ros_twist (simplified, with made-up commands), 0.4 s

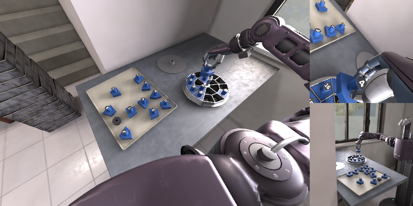R 413 -407 197, 1 0 -100, 88 48 1, 18, tips 13 24 105, 21 54 106, 5 54 105, -8 35 50, -18 34 45. Base. Head -20 57. Camera 115 -27 517, 51 -18 -84, -34 -94 0

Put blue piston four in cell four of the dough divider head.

twist: {linear: {x: -0.093, y: -0.115, z: -0.165}, angular: {x: -0.01, y: 0.00, z: -0.14}}
gripper: {position: 0.003}
thumb: {thumb_x: 0.000, thumb_y: 0.000, thumb_z: 0.000}
index: {index_x: 0.000, index_y: 0.000, index_z: 0.000}
middle: {middle_x: 0.000, middle_y: 0.000, middle_z: 0.000}
ring: {ring_x: 0.000, ring_y: 0.000, ring_z: 0.000}
little: {little_x: 0.000, little_y: 0.000, little_z: 0.000}
cmd_vel: {linear: {x: 0.000, y: 0.000}, angular: {z: 0.000}}
head: {pan: 0.00, tilt: 0.00}
